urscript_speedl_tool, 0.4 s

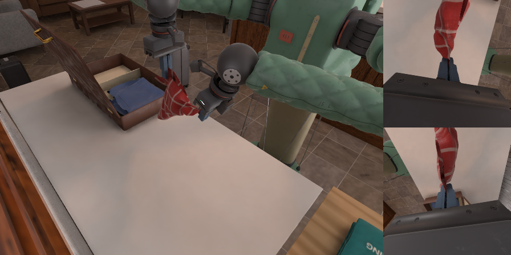R -72 356 641, 0 100 0, -73 0 -69, 2. L 41 419 516, -29 91 30, 73 1 68, 2. Base. Camera 736, 1 67 74, 100 -1 0

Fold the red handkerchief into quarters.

speedl(in_tool([0.024, -0.039, -0.058, 0.00, 0.00, 0.00]), a=5) # right
rq_move(255) # right
speedl(in_tool([0.001, 0.037, 0.079, 0.01, 0.62, -0.01]), a=5) # left
rq_move(249) # left
set_base([0.000, 0.000, 0.000])
